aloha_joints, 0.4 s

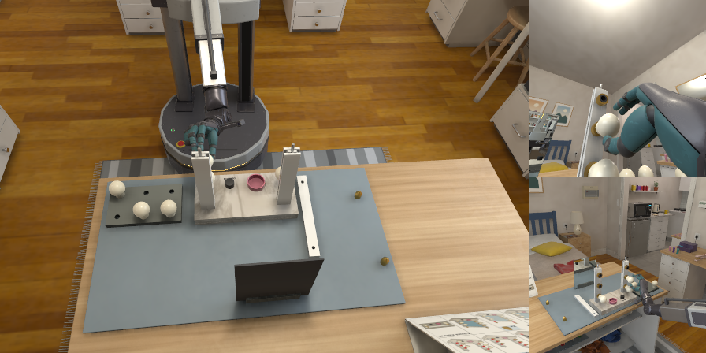R joints -8 64 140 24 58 4, 796 46 168, 100 3 -9, 9 -42 90, 50, tips 15 15 122, 23 80 123, 6 80 123, -8 31 77, -18 32 68. Torso joints 638. Base. Camera 1414 148 973, -56 6 -83, 4 100 5
[-0.132, 1.116, 0.140, 0.420, 1.007, 0.072, 0.54, 0.015, 0.015, 0.122, 0.023, 0.080, 0.123, 0.006, 0.080, 0.123, -0.008, 0.031, 0.077, -0.018, 0.032, 0.068, 0.638, 0.000, 0.000, 0.000]

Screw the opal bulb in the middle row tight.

[0.016, 1.118, 0.139, -0.301, 1.017, -0.198, 0.55, 0.015, 0.014, 0.122, 0.023, 0.080, 0.123, 0.007, 0.080, 0.123, -0.008, 0.031, 0.078, -0.018, 0.033, 0.070, 0.638, 0.000, 0.000, 0.000]
